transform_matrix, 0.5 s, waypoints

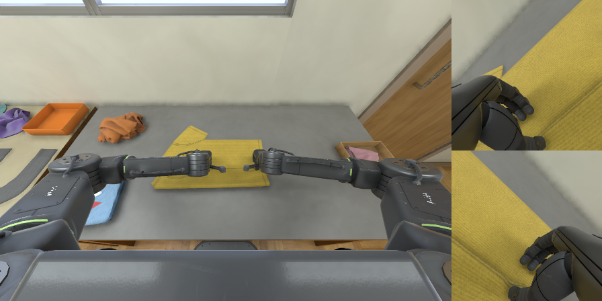R 465 -134 801, 0 0 -100, 100 0 0, 30, tips 13 18 104, 18 61 105, 3 61 105, -11 61 102, -23 63 92. L 458 75 803, 0 0 -100, -100 -1 0, 30, tips 13 -18 105, 18 -60 105, 3 -61 105, -10 -61 102, -23 -63 92. Base. Head 0 54. Camera 126 0 1384, 58 0 -82, 0 -100 0
right matrix: -0.003 1.000 -0.002 0.465 1.000 0.003 0.001 -0.134 0.001 -0.002 -1.000 0.801; gripper: 0.030; thumb: 0.013 0.018 0.104; index: 0.018 0.061 0.105; middle: 0.003 0.061 0.105; ring: -0.011 0.061 0.102; little: -0.023 0.063 0.092
left matrix: 0.006 -1.000 -0.003 0.458 -1.000 -0.006 0.002 0.075 -0.002 0.003 -1.000 0.803; gripper: 0.030; thumb: 0.013 -0.018 0.105; index: 0.018 -0.060 0.105; middle: 0.003 -0.061 0.105; ring: -0.010 -0.061 0.102; little: -0.023 -0.063 0.092
base: 0.000 0.000 0.000
head: 0.000 0.951

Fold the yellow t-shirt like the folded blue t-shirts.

right matrix: -0.001 1.000 -0.002 0.465 1.000 0.001 0.001 -0.135 0.001 -0.002 -1.000 0.791; gripper: 0.031; index: 0.018 0.060 0.105; ring: -0.011 0.062 0.102
left matrix: 0.006 -1.000 -0.002 0.458 -1.000 -0.006 0.002 0.075 -0.002 0.002 -1.000 0.791; middle: 0.003 -0.060 0.105; ring: -0.010 -0.062 0.102
